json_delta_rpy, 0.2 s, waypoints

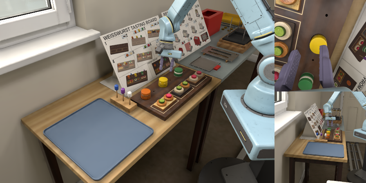R 437 -234 125, 13 31 -94, 97 -25 5, 35. Camera 586 703 647, -3 -82 -57, -100 3 0

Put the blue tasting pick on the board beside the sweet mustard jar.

{"arm": {"position": {"x": 91.2, "y": 37.0, "z": 10.0}, "rotation": {"roll": -3.9, "pitch": 1.2, "yaw": 1.9}}}
